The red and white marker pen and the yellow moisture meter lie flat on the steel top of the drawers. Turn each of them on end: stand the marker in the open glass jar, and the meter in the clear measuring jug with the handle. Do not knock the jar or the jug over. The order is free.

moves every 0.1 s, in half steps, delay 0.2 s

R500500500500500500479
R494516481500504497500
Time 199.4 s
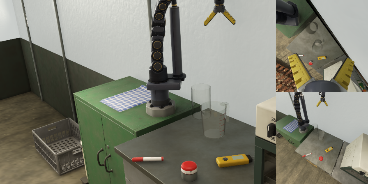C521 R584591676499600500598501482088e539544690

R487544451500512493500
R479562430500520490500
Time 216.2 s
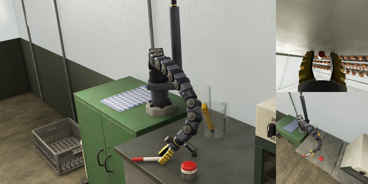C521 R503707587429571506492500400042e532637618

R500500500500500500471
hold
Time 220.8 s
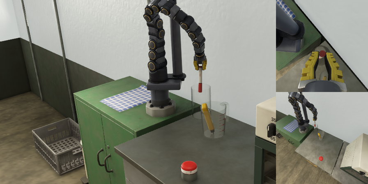C521 R562647690509587549598500481010e526564673

R500592500
R500576500
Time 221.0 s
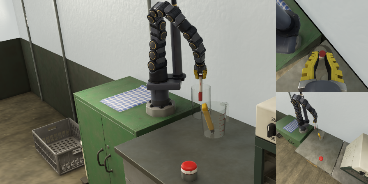C521 R562659690509587549598500481010e531572667

R500562500
R501548498
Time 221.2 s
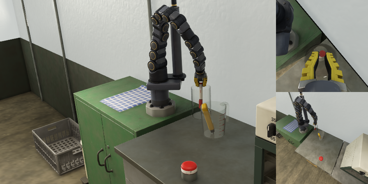C521 R562668691509587549598500481010e536579662

R498534499
R500518500
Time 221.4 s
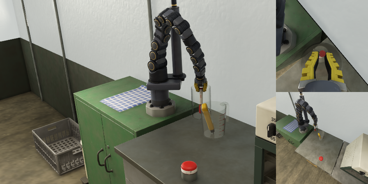C521 R562675691509587549598500481010e539585659

R501506498
hold
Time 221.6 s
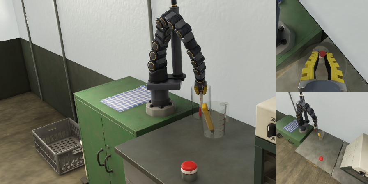C521 R562677691509586550598500481011e540589657

hold
R501506498497500500519
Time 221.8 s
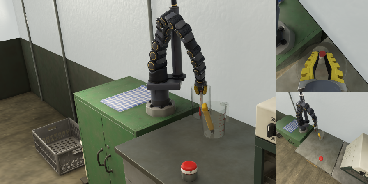C521 R562677691509586549598500481011e540589657

hold
R500504500500500500500
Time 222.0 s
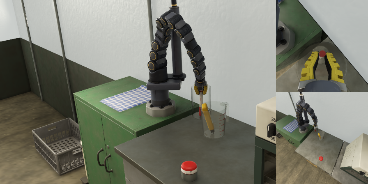C521 R562677691509586549598500481011e540589657

hold
R500494500
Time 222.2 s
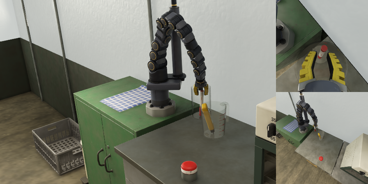C521 R562678690509587549598500481027e541589657

R500472500
R500450500
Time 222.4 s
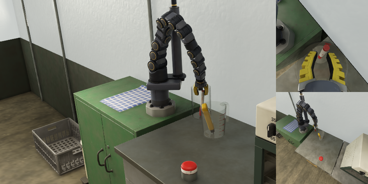C521 R562678690509587549598500482027e541590657

R500430500e463442530
R500422500
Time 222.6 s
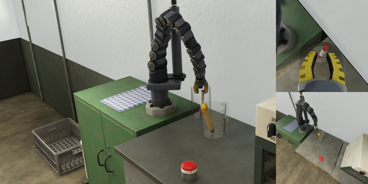C521 R562674690509587549598500481027e540587658

R500448500
hold
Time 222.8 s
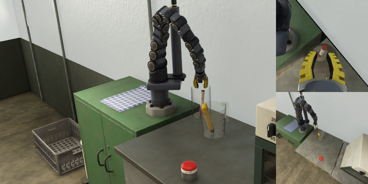C521 R562666690509587549598500481027e536581661

hold
hold
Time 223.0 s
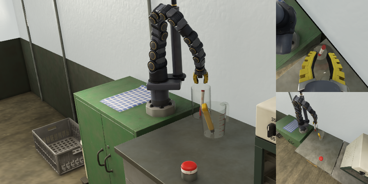C521 R562662690509587548598500481027e533576664

R497468483500500500540
R493436465500500500540
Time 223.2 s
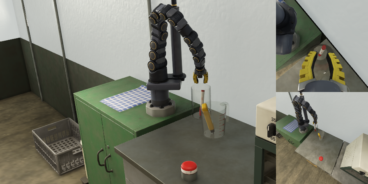C521 R562662690509587549598500481027e533576664

R492428457500500500540
R492440457500500500540
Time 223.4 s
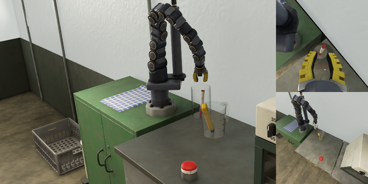C521 R562657688509587549598500481035e532574665

R494464471500500500520
hold
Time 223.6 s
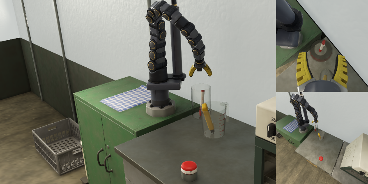C521 R561650683509587549598500481073e527569666

hold
hold
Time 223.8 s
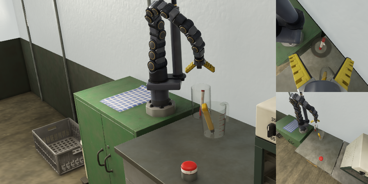C521 R560647681509587548598500481087e525567667

hold
hold
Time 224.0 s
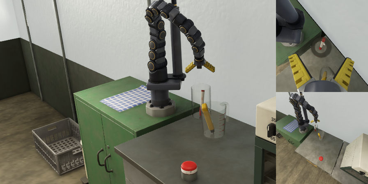C521 R560647681509587549598500481088e525567667

hold
hold
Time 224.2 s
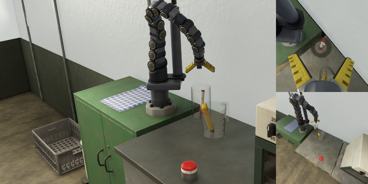C521 R560647681509587549598500482088e525567667

hold
hold
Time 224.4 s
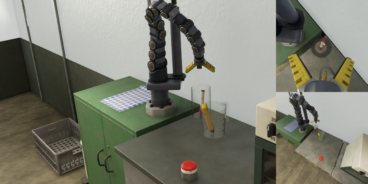C521 R560647681509587549598500482088e525567667

hold
hold
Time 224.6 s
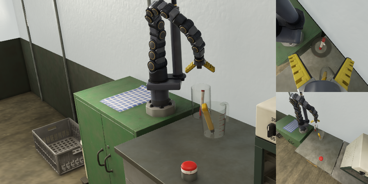C521 R560647681509587549598500482088e525567667

done
